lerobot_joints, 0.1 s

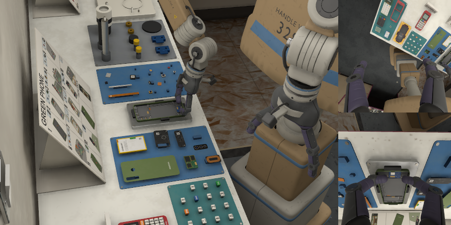R joints 29 68 -108 128 -2 -66 40, 140 -353 21, 21 -11 -97, 53 85 2, 28, tips 0 -23 130, 0 22 131. L joints 129 11 -107 90 -82 38 -104, 386 136 416, 0 0 -100, 0 -100 0, 126, tips 0 75 146, 0 -74 147. Torso joints 597. Base. Camera 1002 404 1096, -53 -49 -69, -72 69 6
{"right_j1.pos": 29.1, "right_j2.pos": 67.5, "right_j3.pos": -107.7, "right_j4.pos": 127.5, "right_j5.pos": -1.9, "right_j6.pos": -65.7, "right_j7.pos": 39.9, "right_grip.pos": 22, "right_thumb_x.pos": 0.0, "right_thumb_y.pos": -22.6, "right_thumb_z.pos": 130.2, "right_index_x.pos": 0.0, "right_index_y.pos": 22.3, "right_index_z.pos": 130.6, "left_j1.pos": 128.9, "left_j2.pos": 10.6, "left_j3.pos": -107.2, "left_j4.pos": 89.5, "left_j5.pos": -81.6, "left_j6.pos": 37.8, "left_j7.pos": -104.1, "left_grip.pos": 100, "left_thumb_x.pos": 0.0, "left_thumb_y.pos": 74.6, "left_thumb_z.pos": 146.0, "left_index_x.pos": 0.0, "left_index_y.pos": -74.0, "left_index_z.pos": 146.6, "t1.pos": 597.4, "forward.pos": 0.0, "left.pos": 0.0, "turn_left.pos": 0.0}

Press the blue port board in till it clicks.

{"right_j1.pos": 31.9, "right_j2.pos": 69.1, "right_j3.pos": -104.0, "right_j4.pos": 129.7, "right_j5.pos": -16.1, "right_j6.pos": -62.7, "right_j7.pos": 50.4, "right_grip.pos": 39, "right_thumb_x.pos": 0.0, "right_thumb_y.pos": -34.6, "right_thumb_z.pos": 134.2, "right_index_x.pos": 0.0, "right_index_y.pos": 39.3, "right_index_z.pos": 139.6, "left_j1.pos": 128.9, "left_j2.pos": 10.6, "left_j3.pos": -107.2, "left_j4.pos": 89.5, "left_j5.pos": -81.6, "left_j6.pos": 37.9, "left_j7.pos": -104.2, "left_grip.pos": 100, "left_thumb_x.pos": 0.0, "left_thumb_y.pos": 74.6, "left_thumb_z.pos": 146.0, "left_index_x.pos": 0.0, "left_index_y.pos": -74.0, "left_index_z.pos": 146.6, "t1.pos": 597.3, "forward.pos": 0.1, "left.pos": 0.1, "turn_left.pos": 0.0}
